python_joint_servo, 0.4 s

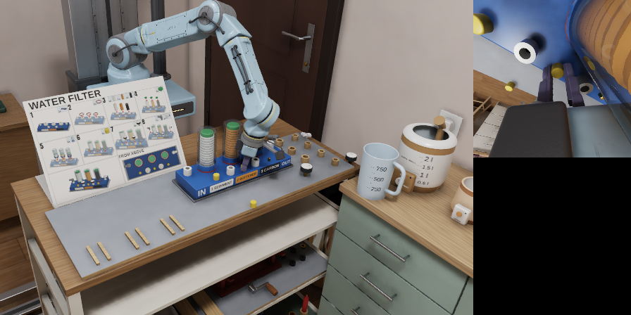R joints -26 60 -25 78 1 65 116, 637 106 867, -13 -14 -98, -72 70 0, 16. Torso joints 566. Base. Camera 1547 -616 1584, -69 52 -51, 58 81 5
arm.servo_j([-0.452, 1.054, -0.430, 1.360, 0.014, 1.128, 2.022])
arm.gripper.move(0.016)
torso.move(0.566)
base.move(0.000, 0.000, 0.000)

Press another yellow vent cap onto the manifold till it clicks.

arm.servo_j([-0.456, 1.044, -0.433, 1.366, 0.010, 1.132, 2.021])
arm.gripper.move(0.000)
